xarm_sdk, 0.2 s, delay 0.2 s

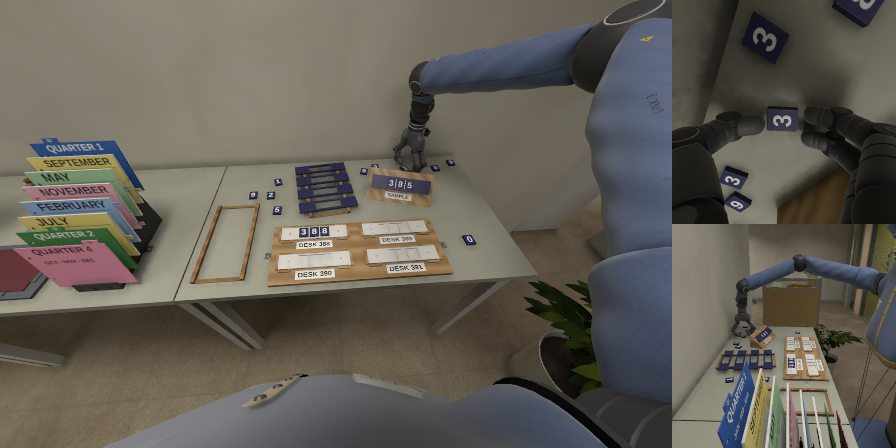R 957 -296 11, 0 0 -100, -88 -48 0, 42, tips 0 -33 158, 15 31 160, -15 31 160. Base. Head 1 50. Camera 135 -4 605, 64 1 -77, 1 -100 0
arm.set_servo_cartesian([957.4, -296.1, 11.2, 179.8, -0.1, -61.3])
arm.set_gripper_position(232)
arm.move_thumb(0.0, -32.9, 158.4)
arm.move_index(15.2, 31.0, 159.7)
arm.move_middle(-15.2, 31.2, 160.0)
base.move(0.0, 0.0, 0.0)
head.move(0.6, 49.6)

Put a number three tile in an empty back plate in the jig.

arm.set_servo_cartesian([957.7, -295.2, 7.8, 179.9, -0.1, -61.3])
arm.set_gripper_position(160)
arm.move_thumb(0.0, -26.9, 158.4)
arm.move_index(15.2, 23.9, 159.7)
arm.move_middle(-15.2, 23.6, 159.7)
